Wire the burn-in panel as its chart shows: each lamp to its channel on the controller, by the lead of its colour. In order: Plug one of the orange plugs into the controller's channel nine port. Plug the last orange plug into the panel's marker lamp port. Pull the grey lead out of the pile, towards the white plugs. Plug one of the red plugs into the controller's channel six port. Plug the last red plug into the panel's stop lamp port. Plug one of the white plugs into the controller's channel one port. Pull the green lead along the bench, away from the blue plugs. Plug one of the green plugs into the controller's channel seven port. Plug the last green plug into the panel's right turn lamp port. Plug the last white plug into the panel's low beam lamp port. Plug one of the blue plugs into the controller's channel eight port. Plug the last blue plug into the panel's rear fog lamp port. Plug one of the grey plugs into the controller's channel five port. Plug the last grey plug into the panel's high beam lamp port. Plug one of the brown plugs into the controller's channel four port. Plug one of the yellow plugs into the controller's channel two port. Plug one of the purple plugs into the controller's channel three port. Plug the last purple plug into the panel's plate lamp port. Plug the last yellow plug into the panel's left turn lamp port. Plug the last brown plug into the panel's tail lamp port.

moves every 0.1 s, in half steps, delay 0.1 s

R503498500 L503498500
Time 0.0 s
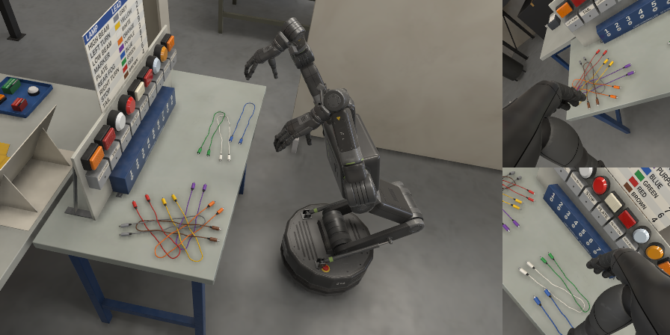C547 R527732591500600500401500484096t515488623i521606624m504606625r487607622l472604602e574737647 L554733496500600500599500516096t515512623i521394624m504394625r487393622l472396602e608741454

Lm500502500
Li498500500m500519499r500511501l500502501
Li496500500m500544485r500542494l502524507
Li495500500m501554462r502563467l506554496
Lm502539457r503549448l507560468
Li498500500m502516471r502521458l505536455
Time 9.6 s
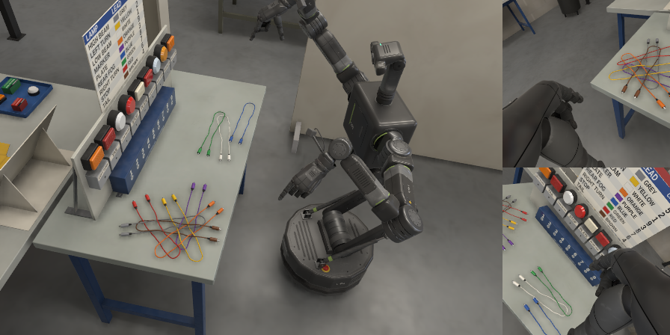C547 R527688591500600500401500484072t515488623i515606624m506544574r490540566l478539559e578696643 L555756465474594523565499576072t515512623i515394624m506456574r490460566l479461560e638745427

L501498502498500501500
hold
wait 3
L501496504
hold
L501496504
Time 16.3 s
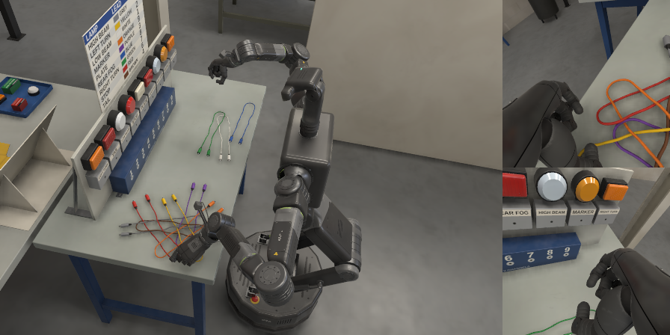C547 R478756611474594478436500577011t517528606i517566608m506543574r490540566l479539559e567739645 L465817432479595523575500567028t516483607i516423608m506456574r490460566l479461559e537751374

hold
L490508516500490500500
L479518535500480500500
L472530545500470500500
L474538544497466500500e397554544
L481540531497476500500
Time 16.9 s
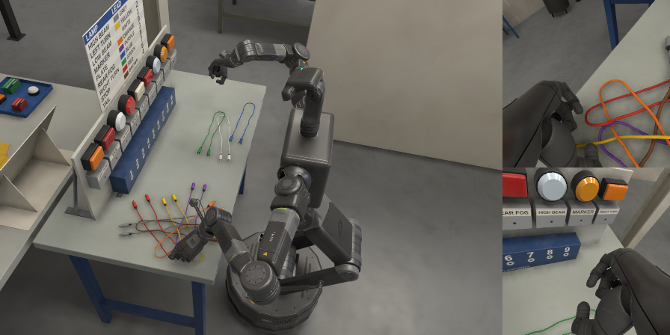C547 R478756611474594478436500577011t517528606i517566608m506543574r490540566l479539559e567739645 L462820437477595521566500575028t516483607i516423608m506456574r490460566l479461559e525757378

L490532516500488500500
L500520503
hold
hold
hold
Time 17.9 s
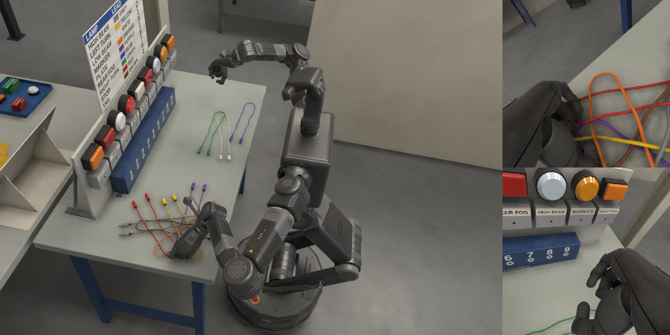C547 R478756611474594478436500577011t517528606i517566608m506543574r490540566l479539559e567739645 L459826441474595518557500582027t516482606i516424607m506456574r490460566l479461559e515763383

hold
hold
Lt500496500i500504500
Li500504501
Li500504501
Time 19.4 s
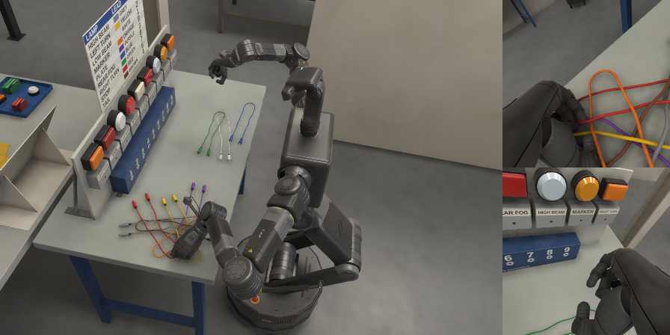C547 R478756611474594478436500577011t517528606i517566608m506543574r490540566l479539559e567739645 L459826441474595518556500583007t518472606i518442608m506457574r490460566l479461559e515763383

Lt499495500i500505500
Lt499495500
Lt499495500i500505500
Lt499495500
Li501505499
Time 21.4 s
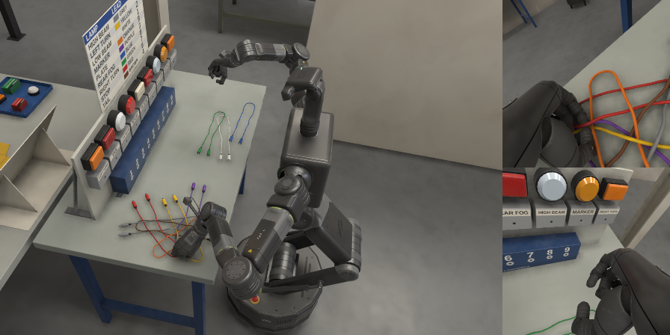C547 R478756611474594478436500577011t517528606i517566608m506543574r490540566l479539559e567739645 L459826441474595517556500583000t519462604i520449605m506456564r490459557l478459551e515763383

Lr499499499
R499502493500502500500 Lr499499499
R499508480500508500500
R500514462500516500500
R499522442500528500500 Lr500499500
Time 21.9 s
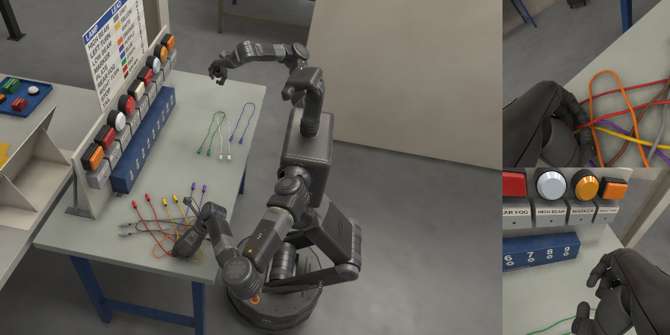C547 R478757609473594479438500579011t517528606i517566608m506543574r490540566l479539559e566738645 L459826441474595517556500583000t519462604i520449606m506455563r490458556l478458551e515763383

R500530426502538499500
R498534414502546499500e389452458
R498536412500552497500e383432440
R499536409500556497500e382412417
R500534413500558497500e390412401
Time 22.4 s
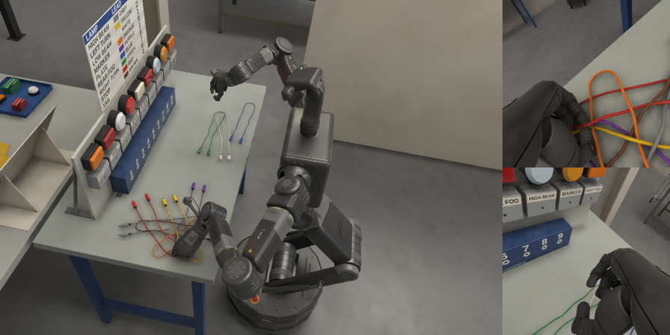C547 R478765591468594489468500595011t517528606i517566608m506543574r490540566l479539559e544728637 L459826441474595517556500583000t519462604i520449606m506455563r490457556l478458551e515763383

R501534415500558497500e399420386
R501532418499558498500e412434381
R499532419499558498500e424446376
R499532422499556498500e437458376
R499532422499556498500e450464376
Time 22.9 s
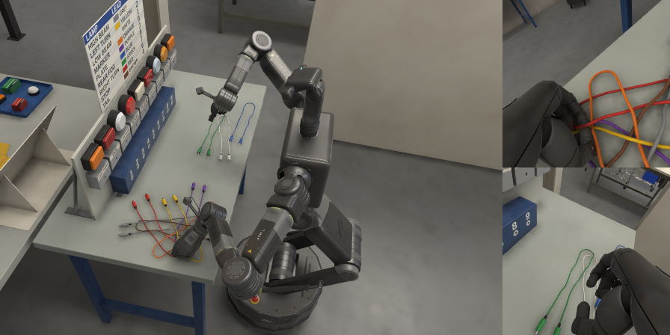C547 R478774570469595506519500598011t517528606i517566608m506543574r490540566l479539559e519709609 L459826441474595517556500583000t519462604i520449605m506455563r490457556l478458551e515763383

R500530423499556498500e456482384
R498530424499556498500e457506401
R498532427496556498500
R498532427497556500500
R498532427497554500500
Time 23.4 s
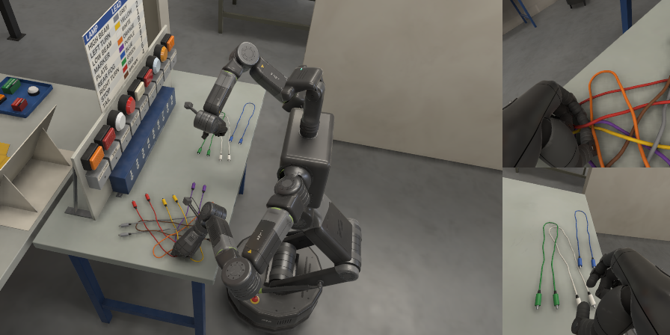C547 R477782551477595520564500577011t517528606i517566608m506543574r490540566l479539559e506707581 L459826441474595517557500582000t519462604i520450605m506455563r490457556l478458551e515763383

R498532427497556500500e460566453
R498532427497556500500e461580467
R498532427497556500500e465588472
R497532426497556500500e472584468
R498532424497556500500e478582466
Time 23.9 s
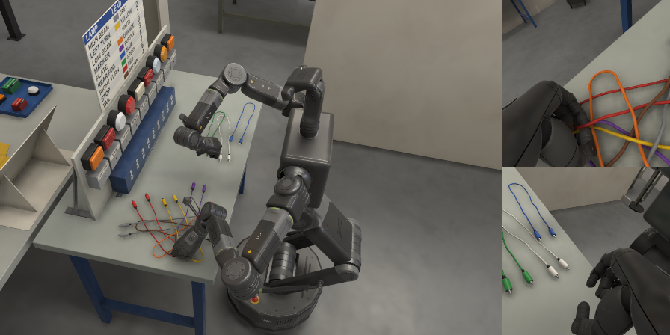C547 R477790532489595528593500537011t517528606i517566608m506543574r490540566l479539559e496724568 L459826441474595517556500583000t519462604i520449605m506455563r490457556l478458551e515763383

R500532426497556500500e483580470
R498534424497556500500e489582470
R497538423497556503500e493578469
R497540423497554503500e499560467
R499544422497556503500
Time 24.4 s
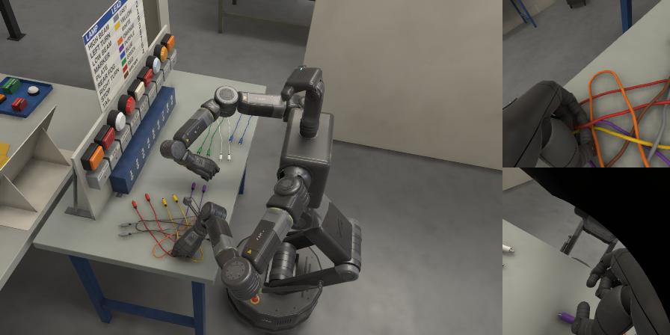C547 R477799512504596528599499487011t517528606i517566608m506543574r490540566l479539559e492745560 L459826441474595517557500583000t519462604i520450605m506455562r490457556l478458551e515763383

R499546422497556503500
R498548424497552503500e504544473
R497548433497546503500e504544476
R498546443497536503500e506544475
R497536458498522504500e508536478
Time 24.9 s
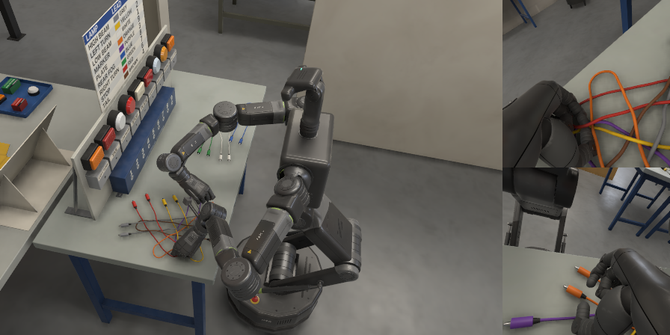C547 R477811492516596522583499444011t517528606i517566608m506543574r490540566l479539559e493756552 L459826441474595517557500582000t519462604i520450605m506455562r490457556l478458551e515763383

R500524474500510503500
hold
hold
R500500503
hold
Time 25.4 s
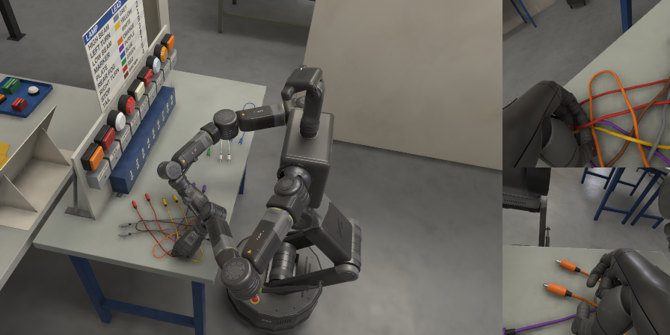C547 R477817485517596520576500435011t517528606i517566608m506543574r490540566l479539559e494762548 L459826441474595517557500582000t519462604i520450605m506455562r490457556l478458551e515763383

hold
hold
R501498502
hold
R501498502
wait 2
R514508512498496501500
R525518521498492501500
R533532528499488498500
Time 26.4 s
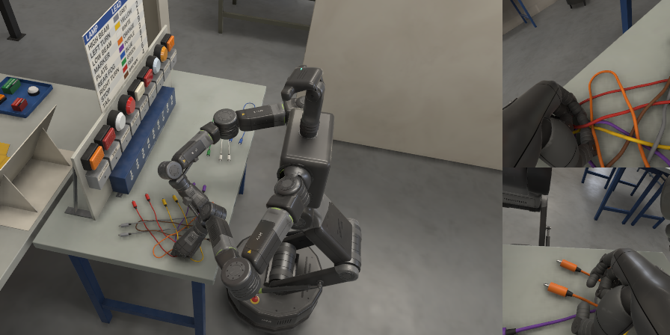C547 R478818486516597520577500436011t517528606i517566608m506543574r490540566l479539559e494762550 L459826441474595518557500582000t519462604i520450605m506455562r490457556l478458551e515763383

R531538526499486498500e502530524
R522538518e504534515
R510530510500496500500e505530503
R504516502e503518497
hold
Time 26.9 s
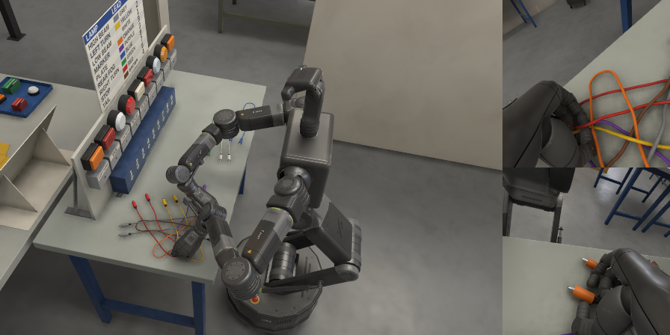C547 R483826491515597521582500442011t517528605i518566607m506543574r490540566l479539559e494768556 L459826441474595517557500583000t519462604i520449605m506455562r490457556l478458551e515763383

hold
R501508502t500500502i500501501
Rt499500502
Rt499504501i500496501
R501506502
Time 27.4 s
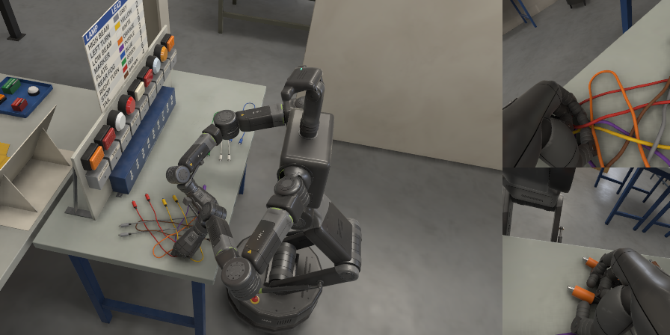C547 R483826491515597521582500443011t518529605i518565607m506543574r490540566l479539559e494769556 L459826441474595517557500582000t519462604i520450605m506455562r490457556l478458551e515763383

R501506502i500495501
Rt500503500i501495500
Ri501495500
Rt500503500i501495500
Rt500501500i500498499r500500499
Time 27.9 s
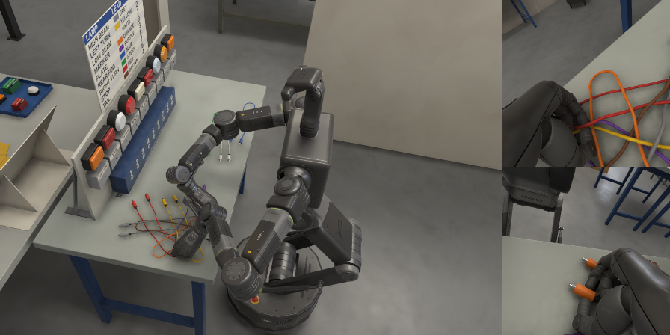C547 R484826491515597521582500443004t518532605i519559607m506543574r490540566l479539559e494769556 L459826441474595517557500582000t519462604i520450605m506455562r490457556l478458551e515763383

Rt500509496i501491495m500500497r500500497l500500498
Rt502516491i503485490
Rt502518491i504484490m500500497r500500497l501500497
Rt502518491i504483490m500500497r500500497
Rm500500497r500500497l501501498
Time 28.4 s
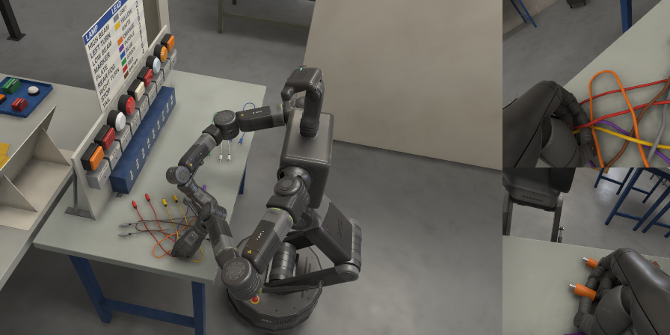C547 R484826491515597521582499443001t518535604i519557606m506543571r490540563l479539557e495769556 L459826441474595517557500582000t519462604i520450605m506455562r490457556l478458551e515763383

Rm500500497r500500497l500500498
Rm500500497r500500497l500500498
hold
Rm500500497r500501497l500501498
hold
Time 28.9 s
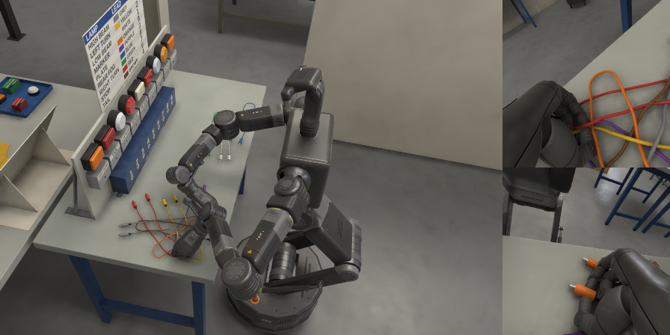C547 R484826491515597521582499443000t518535605i519557606m506544566r491540559l479540554e494769556 L459826441474595517557500582000t519462604i520450605m506455562r490457556l478458551e515763383

hold
R504492512m500501498r499501499l500501499
R508478527501498502500
R513462546501496502500t502516491i504484490r499501499l500501499
R516456562503492503500t502511494i503487493m500501499r500501499l500501499
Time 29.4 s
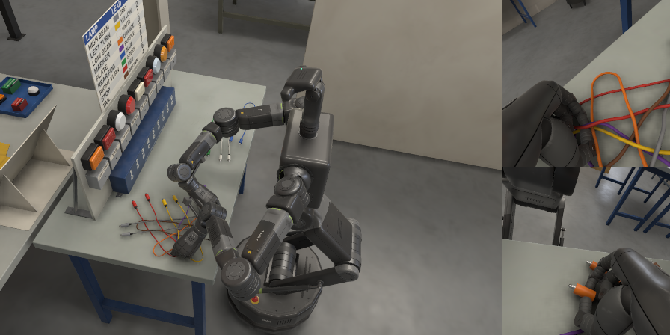C547 R485824494514597521582500443001t518535605i519557607m506545563r490542557l478541552e494768559 L459826441474595518557500582000t519462604i520450605m506455562r490457556l478458551e515763383

R519462575503490503500t501507497i502491496m500501499r500501499l500501499
R519472585503490503500i502492496r500501499
R519484590503490503500
R517490591504490505500i501491495r500501500
R516494590504488505500
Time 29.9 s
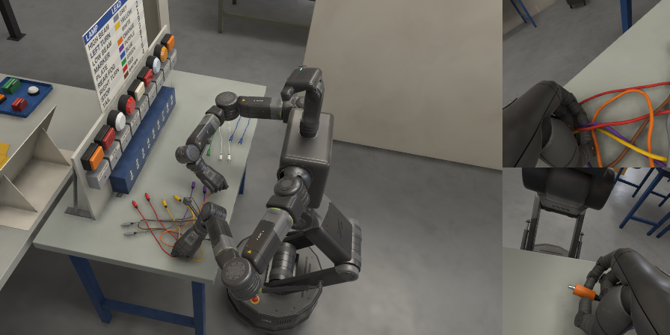C547 R489816514508597524587505451002t517535605i519558608m506546562r490543555l478543551e494763578 L459826441474595517557500582000t519462604i520449605m506455562r490457556l478458551e515763383

R516494590503488503500
R516496590503488503500
R517496591504488505500
R516496590502488506500
R515494593502488506500
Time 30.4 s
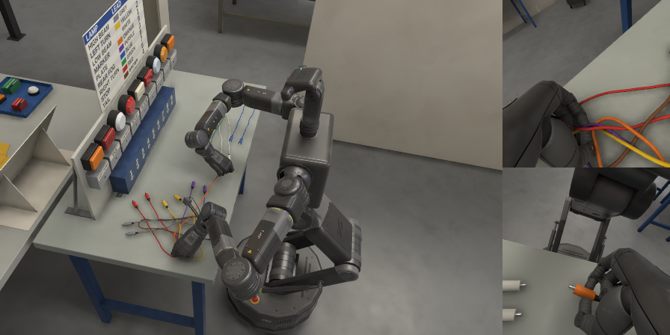C547 R493815537501596527591510460002t517535605i518558608m506546562r490543556l478543551e500760597 L459826441474595517557500582000t519462604i520450605m506455562r490457556l478458551e515763383

R515494593504488505500
R517494591504488505500
R516496590502488506500
R517496591502486506500
R517496591502486506500t502509495i502489494m500500501
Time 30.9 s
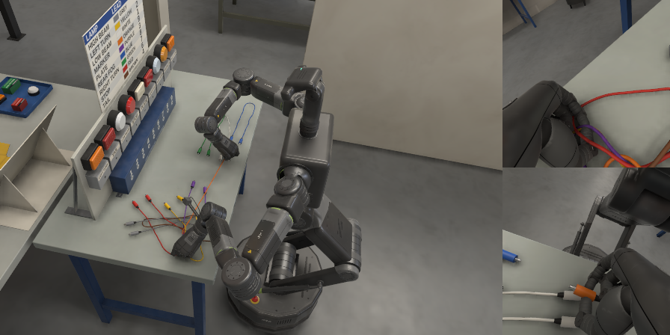C547 R497814560493596528594516471002t517535605i518558608m506546562r490543556l478543551e510756615 L459826441474595517557500582000t519462604i520450605m506455562r490457556l478458551e515763383

R517496591502488506500t503511494i503487492
R517496594502488506500t503513493i503486491
R517494594501488504500t503515492i503484490
R517494594501488504500t503517491i504483489
R515496593502488506500t504518490i504482488
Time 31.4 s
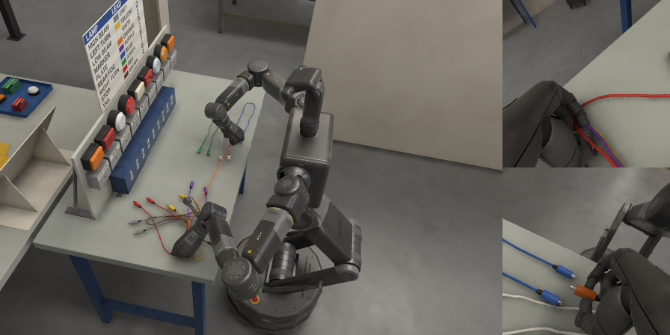C547 R501813583485595528596521482001t517535605i519557607m506546563r490543556l478543551e526754630 L459826441474595517557500582000t519462604i520450605m506455562r490457556l478458551e515763383

R517496594502486506500
R515496593502486506500
R515496596502488506500
R514496594501488507500
R515494593499488506500e582486526
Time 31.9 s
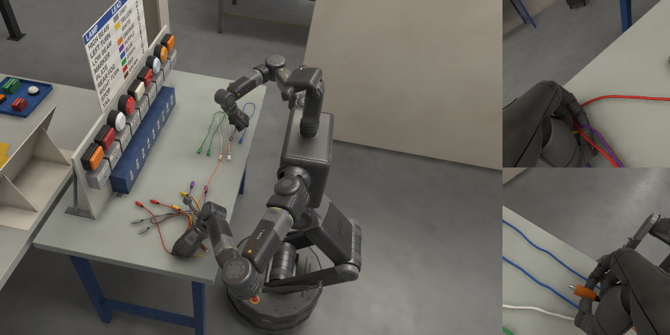C547 R506813606476593527596526493001t517535605i519557607m506546563r490543556l478543551e545752641 L459826441474595517557500582000t519462604i520450605m506455562r490457556l478458551e515763383

R514494591501490504500
R514494594502490506500
R515496596502490506500
R514496597501490507500
R515496596499490506500
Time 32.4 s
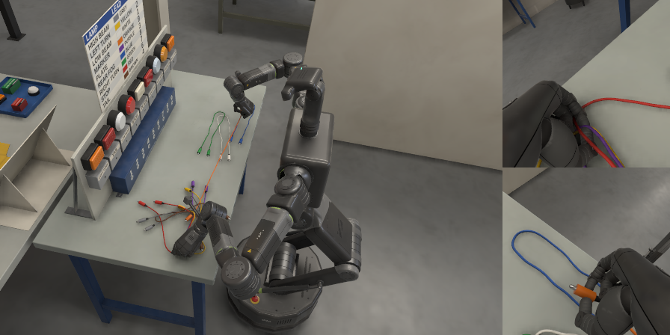C547 R510811629470592525595531502001t517535605i519557607m506546563r490543556l478543551e565751646 L459826442474595517557501582000t519462604i520450605m506455562r490457556l478458551e514763383

R512496582501492504500
R511494568500494503500t503517490i504484490
R505496545501496502500t502514493i503487493m500500499
R503496526t502509495i502491495
R499498511t502507497i502492496
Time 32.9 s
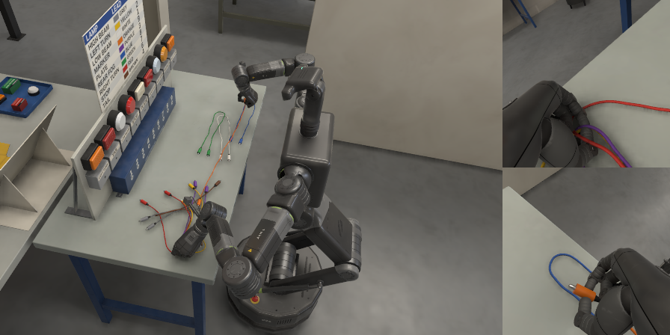C547 R513811647465591522594534508002t518535606i518557607m506546562r490543556l478543551e578751646 L459826441474595517557500582000t519462604i520450606m506455562r490457556l478458551e515763383

hold
hold
hold
hold
hold
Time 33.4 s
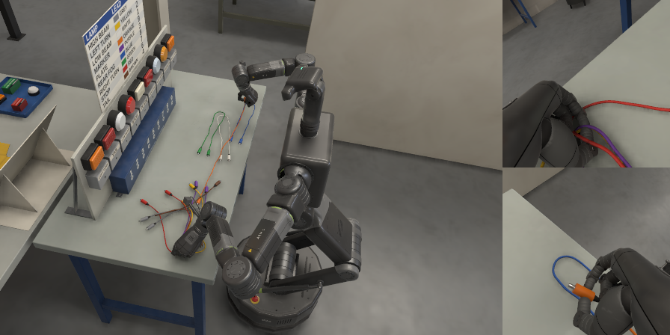C547 R513811648465591523594534508002t519534606i520557608m506546562r490543556l478543551e579751646 L459826441474595517557500582000t519462604i520450606m506455562r490457556l478458551e515763383

R496496495
R495496494
hold
hold
hold
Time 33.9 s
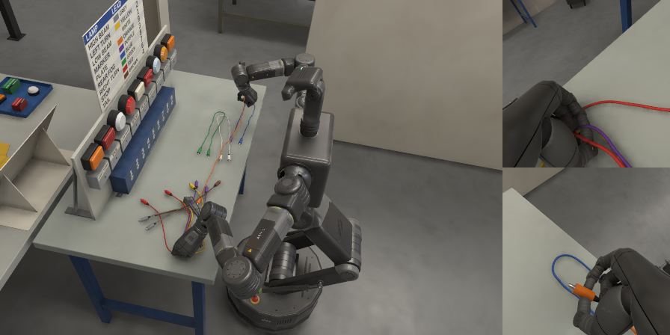C547 R512811647465591523594534508002t519534606i520557608m506546562r490543556l478543551e578751646 L459826441474595517557500582000t519462604i520450605m506455562r490457556l478458551e515763383

R500500516
R502500537
R501502558
R499502570
R500502577
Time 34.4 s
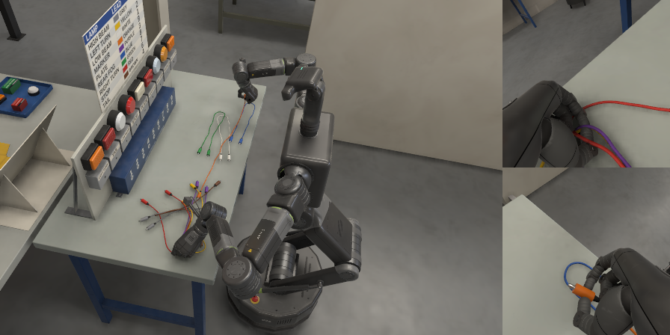C547 R513811656465591523594534508002t519534606i520557608m506546562r490543556l478543551e580751646 L459826441474595517557500582000t519462604i520450606m506455562r490457556l478458551e515763383

R501500578t501510495i501490494m500500501
R501500578501500502500t501509495
R500500577t501511494i501489493
R500502574t502513493i502487492
R499502570t502515492i503486491
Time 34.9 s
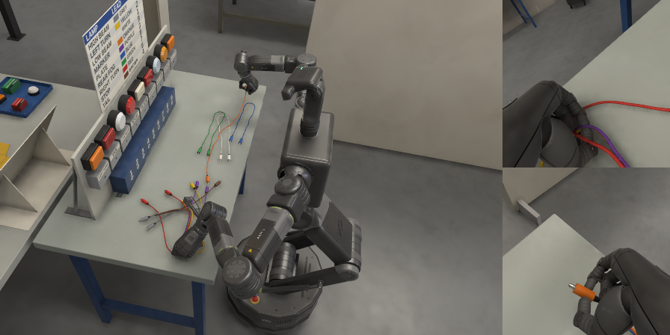C547 R513812677465591522594534508002t518534606i518557607m506546563r490543556l478543551e580751646 L459826441474595517557500582000t519462604i520450606m506455562r490457556l478458551e515763383

R500500554t502517491i504484490
R499498537t501516491i503485490
R499498518t501514493i503486492m500500499
Rt501509496i502490495
Rt501507497i501492496
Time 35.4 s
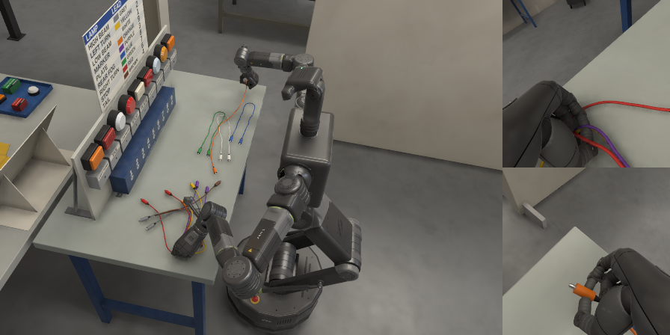C547 R514813688465591522594534508002t518535605i519557607m506546562r490543556l478543551e577751646 L459826441474595517557500582000t519462604i520450606m506455562r490457556l478458551e515763383

hold
Rt501508496
hold
hold
hold
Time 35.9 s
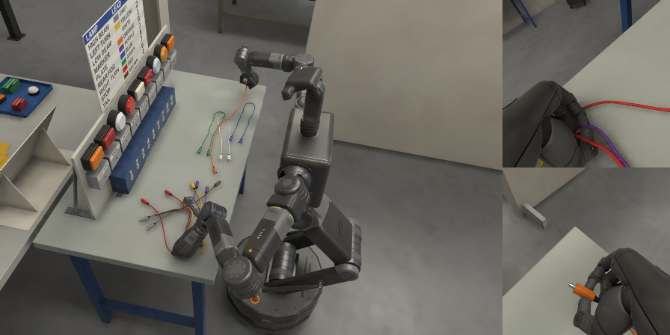C547 R514813688465591523594534508002t518534606i518557608m506546562r490543556l478543551e577751646 L459826441474595517557500582000t519462604i520450605m506455562r490457556l478458551e515763383

R487496490
R475494479500498500500
R458494464502492499500
R444492453503484497500e467494501
R430492441506474498500e460492498
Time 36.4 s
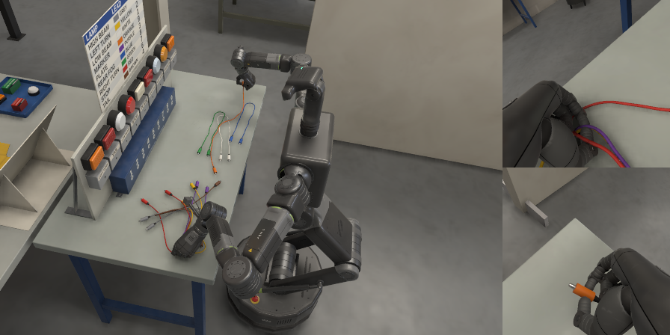C547 R508812683464591522593534511002t518534606i518557608m506546562r490543556l478543551e575751646 L459826441474595517557500583000t519462604i520450605m506455562r490457556l478458551e515763383

R421490433506462498500
R418490430507456497500
R417490428509452498500
R417490428510450500500
R418490430510448500500
